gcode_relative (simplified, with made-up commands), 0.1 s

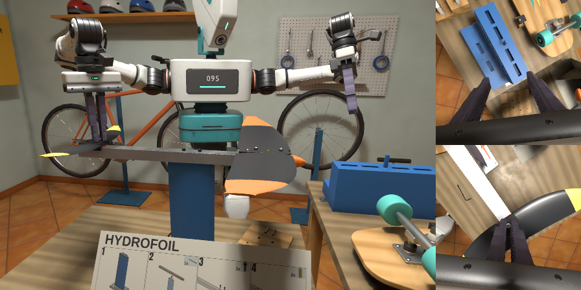R 485 -332 415, -1 0 -100, 55 -84 0, 9. L 456 391 481, 34 7 -94, 79 -56 25, 72. Base. Camera 1201 -92 588, -96 10 -27, 10 99 1

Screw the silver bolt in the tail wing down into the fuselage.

T1 G91 G1 X0.0 Y-0.4 Z0.0 A0.0 B0.1 C-12.9 S0.0
